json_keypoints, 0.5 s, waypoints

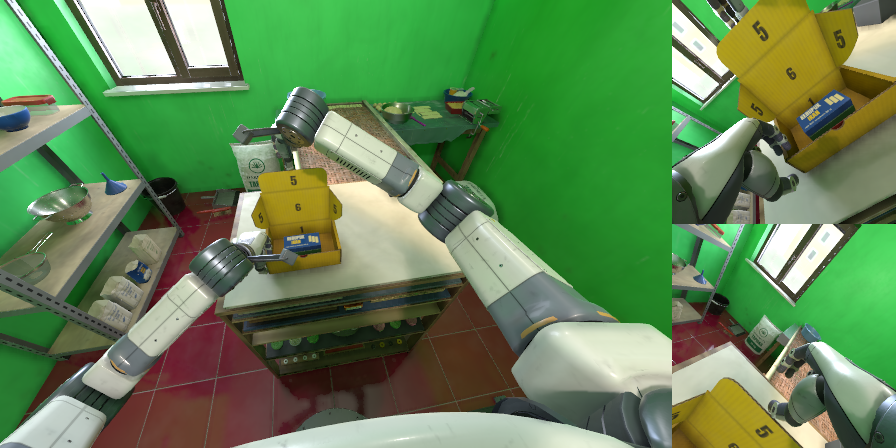R 671 42 267, 27 7 -96, 92 27 28, 42, tips 15 18 124, 24 75 125, 6 75 125, -10 40 66, -21 39 60. L 487 120 90, 16 -1 -99, -99 1 -16, 36, tips 15 -22 124, 24 -73 125, 6 -72 123, -10 -40 66, -21 -39 60. Base. Head -9 46. Camera 127 -12 573, 69 -10 -72, -15 -99 0
{"right": {"points": [638.8, 33.0, 381.9, 642.8, 33.3, 258.1, 699.7, 49.8, 275.3], "thumb": [15.1, 18.3, 124.5], "index": [23.9, 75.0, 125.3], "middle": [6.2, 75.2, 125.2], "ring": [-9.9, 40.2, 66.0], "little": [-21.4, 39.0, 60.0]}, "left": {"points": [468.3, 120.5, 208.9, 459.6, 119.9, 86.0, 514.6, 119.1, 94.7], "thumb": [14.7, -21.6, 124.2], "index": [24.0, -72.6, 125.4], "middle": [6.3, -71.9, 123.3], "ring": [-9.7, -40.2, 66.2], "little": [-21.3, -39.4, 59.8]}, "base": [0.0, 0.0, 0.000], "head": [-0.149, 0.801]}

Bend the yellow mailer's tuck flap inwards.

{"right": {"points": [555.9, 31.5, 362.4, 561.0, 32.1, 238.6, 617.9, 49.1, 256.6], "thumb": [15.2, 18.7, 124.5], "index": [23.9, 74.9, 125.3], "middle": [6.2, 75.1, 125.3], "ring": [-10.0, 40.2, 65.8], "little": [-21.2, 39.0, 60.1]}, "left": {"points": [471.3, 120.3, 196.3, 457.3, 120.4, 73.7, 514.0, 119.2, 80.6], "thumb": [15.0, -21.1, 124.6], "index": [24.1, -72.7, 125.4], "middle": [6.3, -73.9, 129.1], "ring": [-9.9, -40.3, 65.3], "little": [-21.2, -39.5, 59.8]}, "head": [-0.146, 0.801]}
